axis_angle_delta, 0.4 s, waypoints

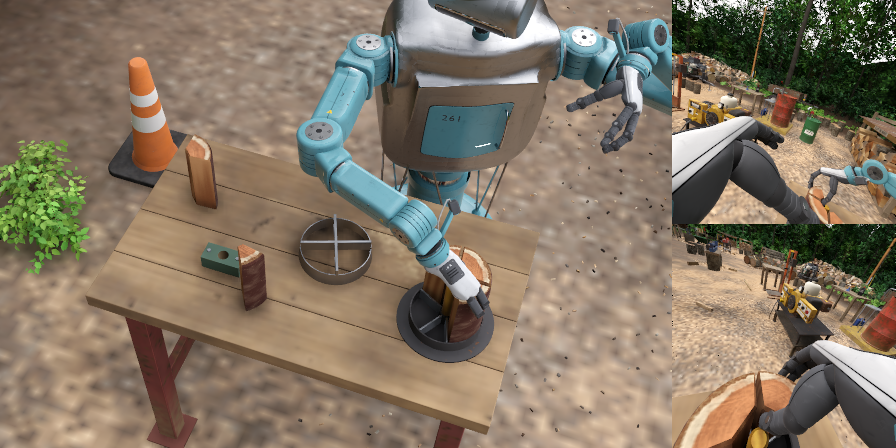R 660 -89 949, -23 34 -91, 89 45 -6, 53, tips 15 11 125, 21 79 125, 4 79 126. L 465 138 1208, 31 -82 -49, -95 -29 -11, 96, tips 15 12 123, 21 -106 124, 4 -106 125. Base. Camera 1598 -474 2391, -61 7 -79, 8 100 3

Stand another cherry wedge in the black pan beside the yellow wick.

right position: 0.0 -0.5 2.5; rotation: 0.94 0.35 -0.03 0.5; gripper: 6.1; thumb: 0.0 -0.4 0.0; index: 0.0 0.6 0.0; middle: 0.0 0.5 0.0
left position: 0.1 0.0 0.0
base: 0.0 0.0 0.0
